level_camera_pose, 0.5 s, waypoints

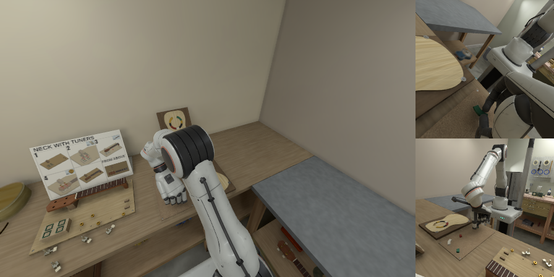R -153 702 437, 1 100 0, 68 -1 -73, 0, tips 24 50 155, 26 79 157, 9 62 93, -14 57 84, -30 58 75. Base. Camera 725, 0 58 82, 100 0 0
R462676359501600500568499427000t500500500i500500500m500500500r500500500l500500500 B500500500

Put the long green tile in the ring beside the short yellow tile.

R467671370501600503557501418000t501510495i502491495m500501496r499502496l500502497
